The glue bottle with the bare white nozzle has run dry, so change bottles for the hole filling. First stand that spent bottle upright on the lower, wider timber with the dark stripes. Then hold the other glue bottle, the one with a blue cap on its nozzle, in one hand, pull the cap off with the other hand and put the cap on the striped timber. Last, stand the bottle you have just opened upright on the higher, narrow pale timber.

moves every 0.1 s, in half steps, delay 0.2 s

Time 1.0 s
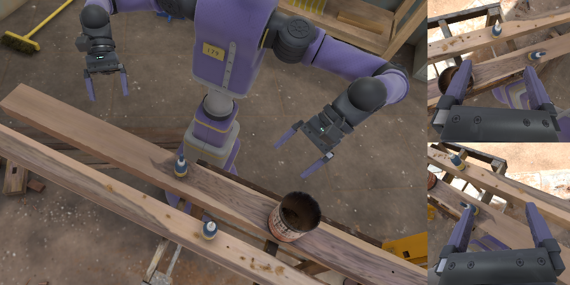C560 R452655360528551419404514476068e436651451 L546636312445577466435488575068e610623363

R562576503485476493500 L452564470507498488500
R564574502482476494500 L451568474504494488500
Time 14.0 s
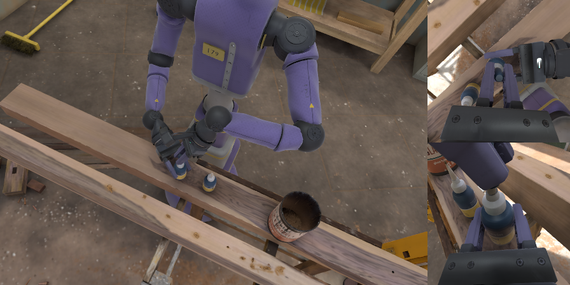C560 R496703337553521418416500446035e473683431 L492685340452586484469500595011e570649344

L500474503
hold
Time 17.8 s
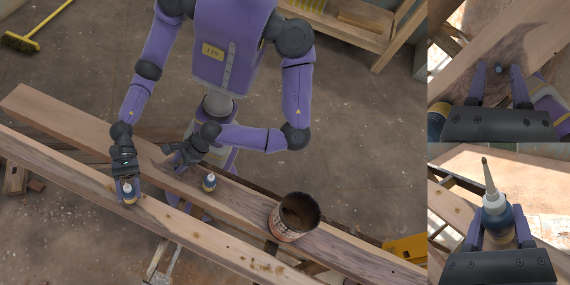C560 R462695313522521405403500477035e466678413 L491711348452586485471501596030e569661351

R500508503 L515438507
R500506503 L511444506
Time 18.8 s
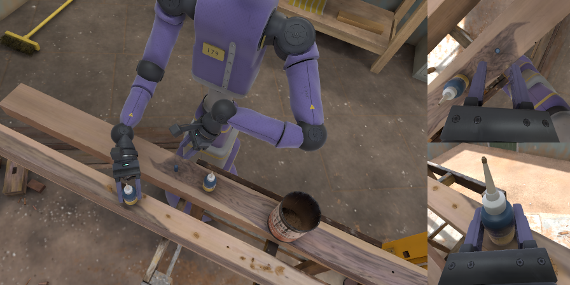C560 R462699314522521405403500477044e467678412 L496691349452586485471501596030e573652346

R501494508
R494486533
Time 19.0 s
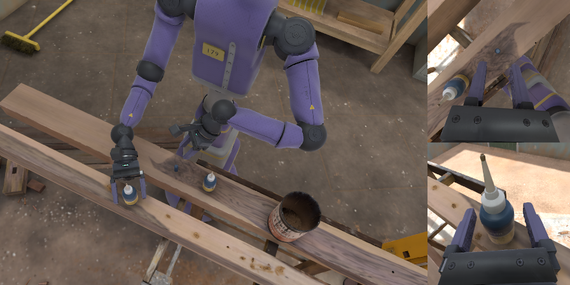C560 R462699313522521405403500477062e467678412 L496691349452586485471500596030e573652346

R487474558
R485458570e478506567 L499498504
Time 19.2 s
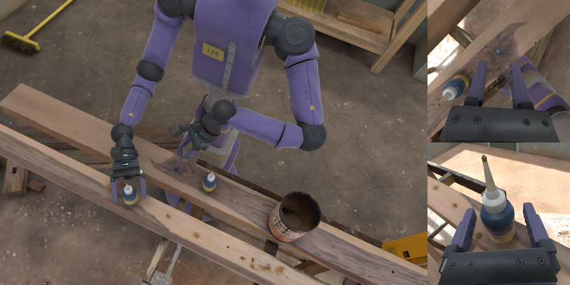C560 R462697316522521405403500477062e466679416 L496691349452586485471500596030e573652346

R485446570e480500564
R489442555
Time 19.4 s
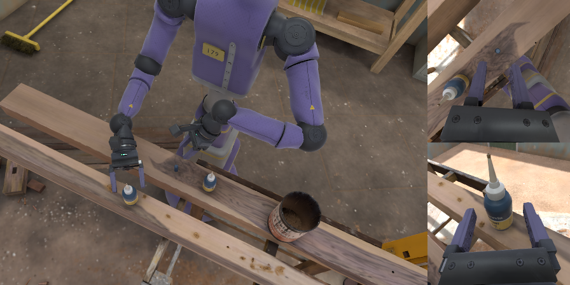C560 R460695322522521405403500477062e464679420 L496691349452586485471500596030e573652346

R493446538
R496468518
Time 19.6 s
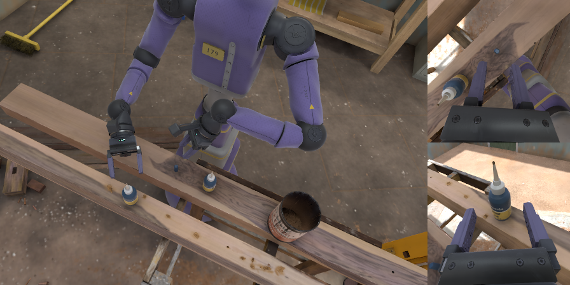C560 R459687330522521405403500477062e461679430 L495691349452586485471501596030e573652346

R501488506
hold
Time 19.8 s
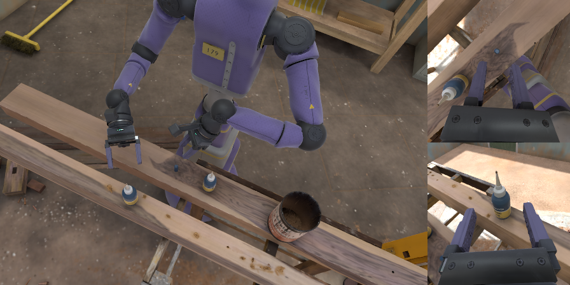C560 R458683333522521405403500477062e460679433 L495691349452586485471501596030e573652346

hold
hold
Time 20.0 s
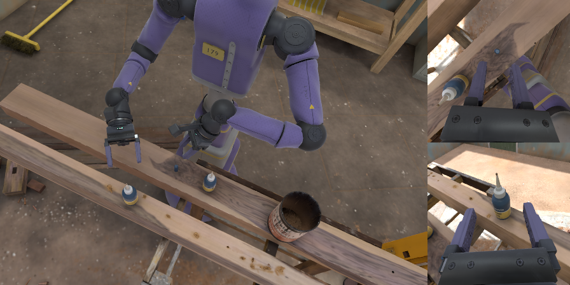C560 R458683333522521405403500477062e460679433 L495691349452586485471500596030e573652346

hold
hold
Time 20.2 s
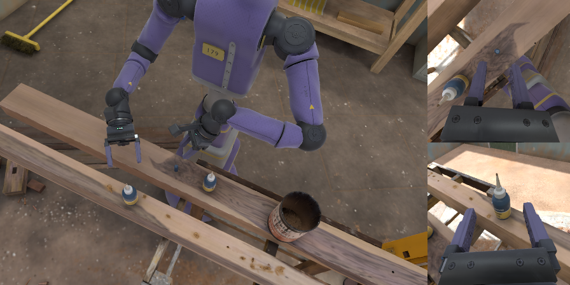C560 R458683333522521405403500477062e460679433 L495691349452586485471501596030e573652346

hold
hold
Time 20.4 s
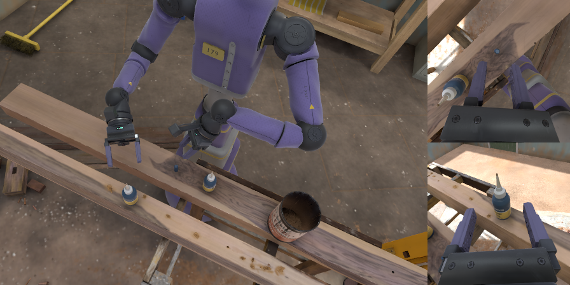C560 R458683333522521405403500477062e460679433 L495691349452586485471501596030e573652346

hold
hold
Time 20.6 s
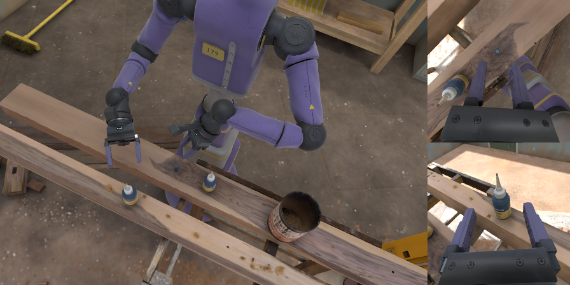C560 R458683333522521405403500477062e460679433 L495691349452586485471501596030e573652346

done
